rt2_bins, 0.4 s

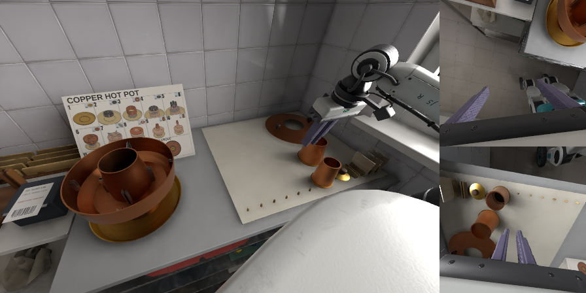R 284 -560 1028, 23 -8 -97, 36 93 1, 20. L 331 290 1129, 0 0 -100, 0 -100 0, 128. Base. Head -40 40. Camera 136 -54 1369, 59 -49 -64, -64 -77 0

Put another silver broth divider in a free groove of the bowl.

0 82 66 112 128 128 128 216 128 128 128 128 128 128 0 128 128 128 128 128
